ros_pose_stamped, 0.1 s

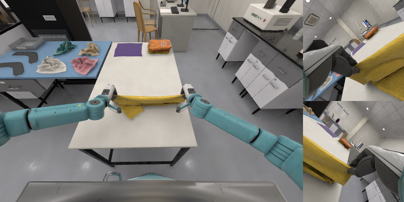R 568 -190 939, 49 0 -87, 87 2 49, 0, tips 14 36 125, 21 48 125, 7 50 125. L 560 218 939, 48 1 -88, -88 -1 -48, 0, tips 15 -34 125, 21 -49 125, 6 -50 126. Base. Head 0 52. Camera 116 0 1446, 62 0 -79, 0 -100 0
right_pose: {position: {x: 0.5682, y: -0.1900, z: 0.9386}, orientation: {x: 0.678, y: 0.690, z: 0.178, w: 0.179}}
right_gripper: {position: 0.0000}
right_thumb: {thumb_x: 0.0138, thumb_y: 0.0360, thumb_z: 0.1247}
right_index: {index_x: 0.0214, index_y: 0.0485, index_z: 0.1251}
right_middle: {middle_x: 0.0072, middle_y: 0.0497, middle_z: 0.1254}
left_pose: {position: {x: 0.5600, y: 0.2184, z: 0.9394}, orientation: {x: -0.689, y: 0.680, z: -0.175, w: 0.178}}
left_gripper: {position: 0.0000}
left_thumb: {thumb_x: 0.0152, thumb_y: -0.0343, thumb_z: 0.1247}
left_index: {index_x: 0.0211, index_y: -0.0486, index_z: 0.1251}
left_middle: {middle_x: 0.0063, middle_y: -0.0499, middle_z: 0.1258}
base: {forward: 0.0000, left: 0.0000, turn_left: 0.000}
head: {pan: 0.000, tilt: 0.906}

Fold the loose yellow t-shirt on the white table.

right_pose: {position: {x: 0.5516, y: -0.1910, z: 0.9215}, orientation: {x: 0.675, y: 0.688, z: 0.189, w: 0.189}}
right_gripper: {position: 0.0002}
right_thumb: {thumb_x: 0.0198, thumb_y: 0.0728, thumb_z: 0.1059}
right_index: {index_x: 0.0183, index_y: 0.0254, index_z: 0.1131}
right_middle: {middle_x: 0.0047, middle_y: 0.0378, middle_z: 0.1190}
left_pose: {position: {x: 0.5436, y: 0.2186, z: 0.9229}, orientation: {x: -0.686, y: 0.677, z: -0.185, w: 0.189}}
left_thumb: {thumb_x: 0.0198, thumb_y: -0.0706, thumb_z: 0.1071}
left_index: {index_x: 0.0181, index_y: -0.0248, index_z: 0.1125}
left_middle: {middle_x: 0.0049, middle_y: -0.0373, middle_z: 0.1185}
base: {forward: 0.0000, left: -0.0001, turn_left: 0.000}
head: {pan: -0.002, tilt: 0.906}
